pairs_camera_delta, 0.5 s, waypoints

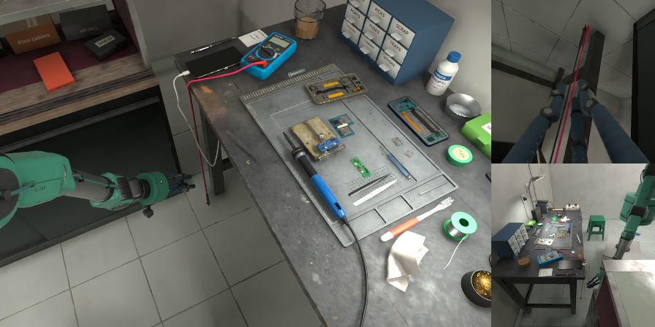R -204 69 1247, 55 -5 83, -75 40 52, 27. Camera 1395, 0 -58 -81

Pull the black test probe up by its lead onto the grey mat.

position x=+5 y=+11 z=+16 rotation rx=+0.2 ry=-0.2 rz=+0.0
